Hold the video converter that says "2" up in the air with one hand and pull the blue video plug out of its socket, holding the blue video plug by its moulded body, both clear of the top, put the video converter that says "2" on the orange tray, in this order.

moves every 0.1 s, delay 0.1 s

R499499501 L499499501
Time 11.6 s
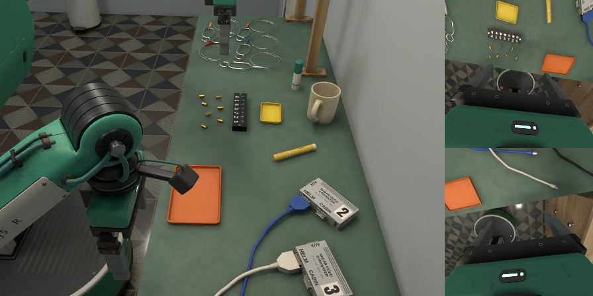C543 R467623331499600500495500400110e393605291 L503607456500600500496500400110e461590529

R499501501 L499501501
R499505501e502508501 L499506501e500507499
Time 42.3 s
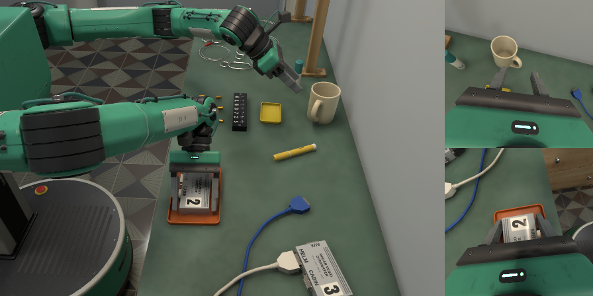C543 R486672382498570429400500502075e444589350 L551640461573568492495492400054e458632537

R499479508
R499470513
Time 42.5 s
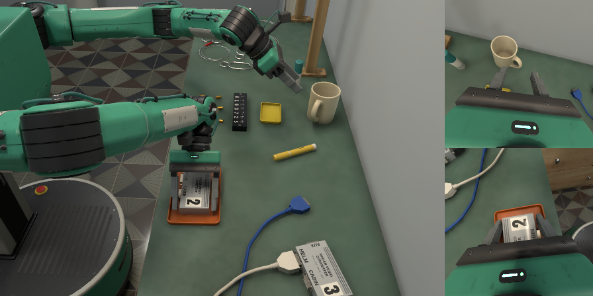C543 R486670383498570429400499502075e444588350 L551640461573568492495492400054e458632537

R499466515e496483512
R500467516e495480516
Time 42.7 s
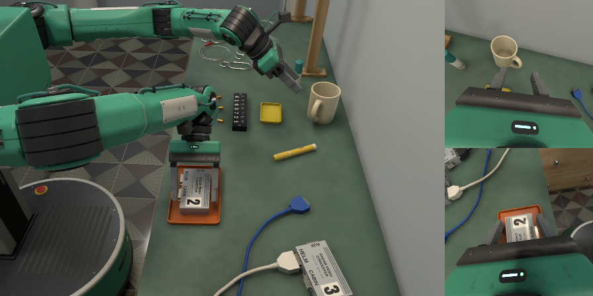C543 R486664385498570429400499502075e443586352 L551640461573568492495492400054e458632537

R499471515e494477520
R499477512e495481517
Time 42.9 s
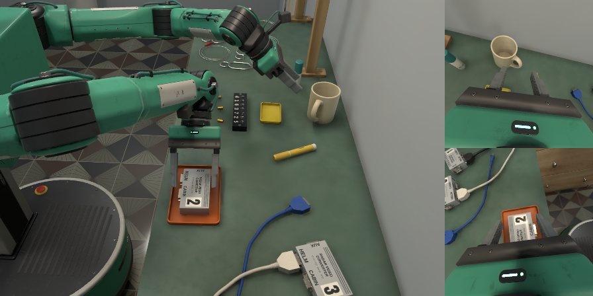C543 R486657389498570429400500502075e442581355 L551640461573568492495492400054e458632537

R499483509e498490511
R499491504
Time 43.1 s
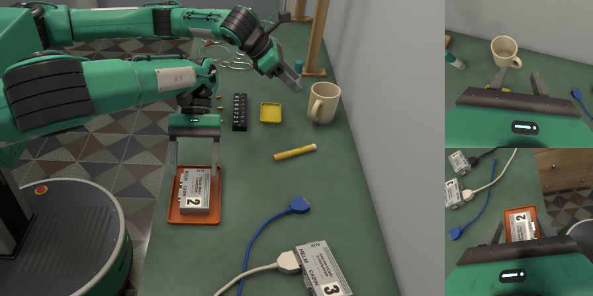C543 R486652392498570429400500502075e440576358 L551640461573568491495492400054e459632537

hold
hold
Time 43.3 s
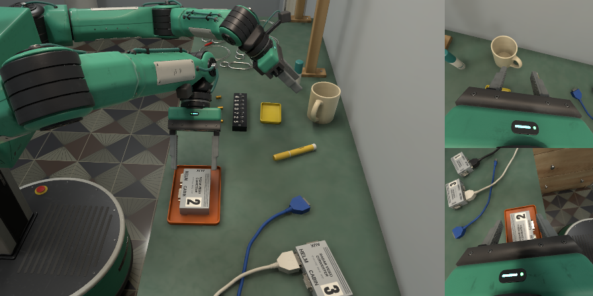C543 R486650393498570429400500502075e440575359 L551640461573568491495492400054e458632537

R499499500
hold
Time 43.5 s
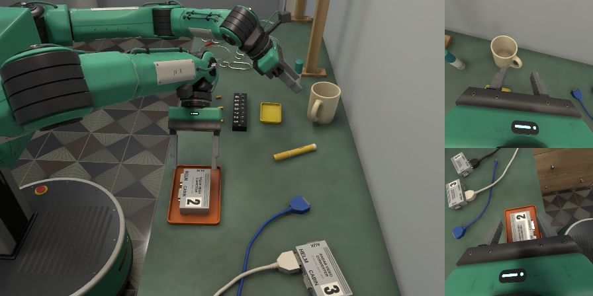C543 R486650393498570429400499502075e440575359 L551640461573568492495492400054e458632537

hold
hold
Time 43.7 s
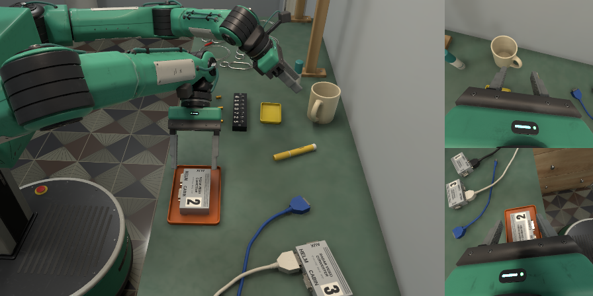C543 R486650393498570429400499502075e440575359 L551640461573568491495492400054e458632537

hold
hold
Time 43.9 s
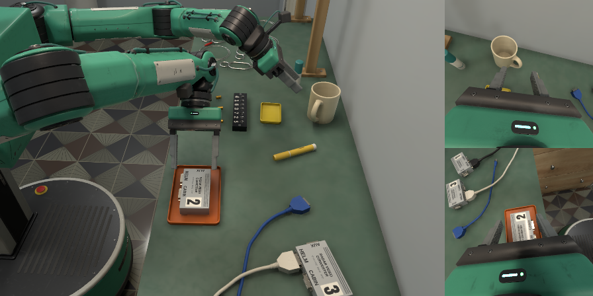C543 R486650393498570429400500502075e440575359 L551640461573568491495492400054e458632537

hold
hold
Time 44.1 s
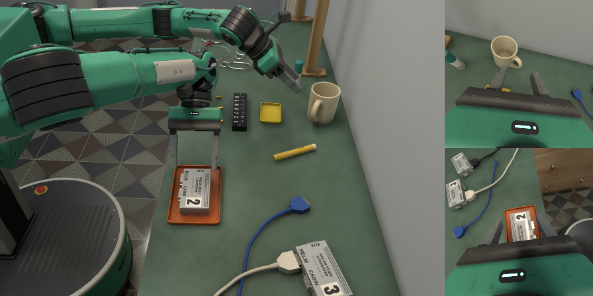C543 R486650393498570429400500502075e440575359 L551640461573568492495492400054e458632537

done
